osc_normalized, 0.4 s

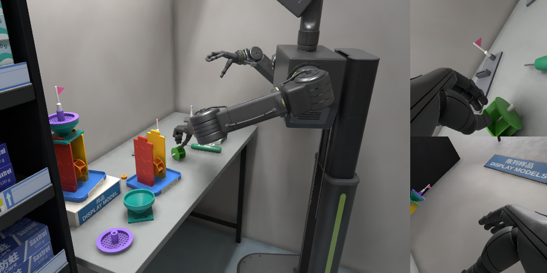R 351 -373 357, 69 32 -65, 59 27 76, 81, tips 13 -10 103, 18 89 104, 3 90 105, -11 90 102, -24 88 86. L 487 -161 79, 31 -8 -95, -66 70 -28, 12, tips 12 -27 105, 20 -52 105, 6 -51 105, -9 -34 56, -18 -33 50. Base. Camera 325 1114 675, 4 -91 -40, -100 -5 1

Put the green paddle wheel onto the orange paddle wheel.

[0.000, 0.000, 0.000, 0.000, 0.000, 0.000, -1.00, 0.000, 0.000, 0.000, 0.000, 0.000, 0.000, 0.000, 0.000, 0.000, 0.000, 0.000, 0.000, 0.000, 0.000, 0.000, 0.035, -0.011, -0.109, 0.007, 0.006, -0.004, 0.70, 0.000, 0.000, 0.000, 0.000, 0.000, 0.000, 0.000, 0.000, 0.000, 0.000, 0.000, 0.000, 0.000, 0.000, 0.000, 0.000, 0.000, 0.000]
